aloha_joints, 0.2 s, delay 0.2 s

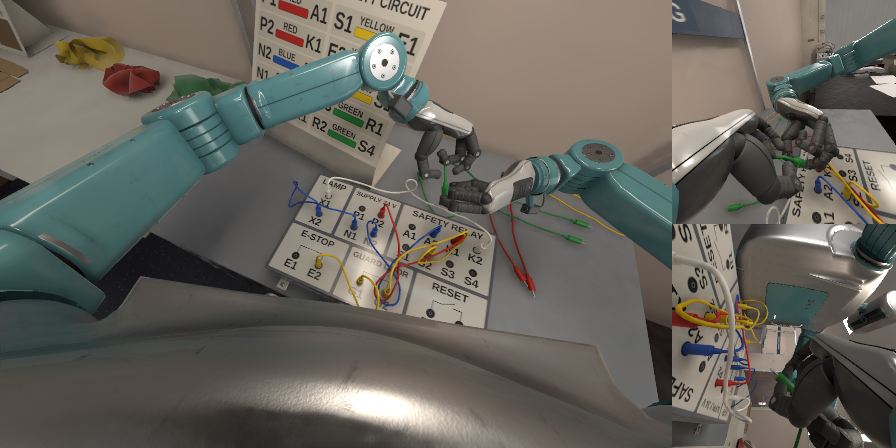R joints 47 60 -54 99 149 -72 -147, 391 -152 997, 27 84 -46, -80 46 37, 2, tips 18 34 106, 19 57 107, 7 45 63. L joints 77 5 -72 78 101 -59 0, 410 -155 1020, -49 -27 -83, -35 93 -10, 11, tips 18 -29 106, 18 -66 108, 6 -44 74. Torso joints 320. Base. Camera 125 9 1354, 44 6 -90, 14 -99 0
[1.339, 0.095, -1.257, 1.354, 1.758, -1.022, 0.008, 0.11, 0.018, -0.029, 0.106, 0.018, -0.066, 0.108, 0.006, -0.044, 0.074, 0.815, 1.045, -0.947, 1.736, 2.601, -1.254, -2.572, 0.02, 0.018, 0.034, 0.106, 0.019, 0.057, 0.107, 0.007, 0.045, 0.063, 0.320, 0.000, 0.000, 0.000]

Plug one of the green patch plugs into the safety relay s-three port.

[1.322, 0.109, -1.285, 1.405, 1.715, -0.983, 0.090, 0.11, 0.018, -0.029, 0.106, 0.017, -0.065, 0.108, 0.006, -0.044, 0.074, 0.815, 1.045, -0.947, 1.737, 2.601, -1.254, -2.572, 0.00, 0.019, 0.041, 0.104, 0.019, 0.051, 0.104, 0.007, 0.045, 0.063, 0.320, 0.000, 0.000, 0.000]
